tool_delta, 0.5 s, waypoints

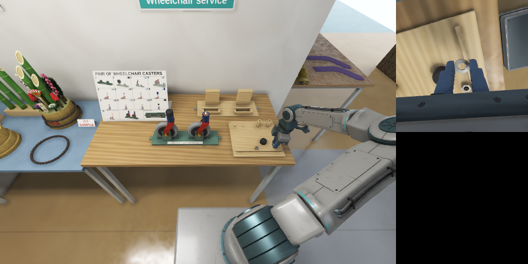R 404 737 517, 0 100 0, -17 0 -99, 22. Base. Head 0 51. Camera 799, 0 78 63, 100 0 0

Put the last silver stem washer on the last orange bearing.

R340489411500500500478 B500500500
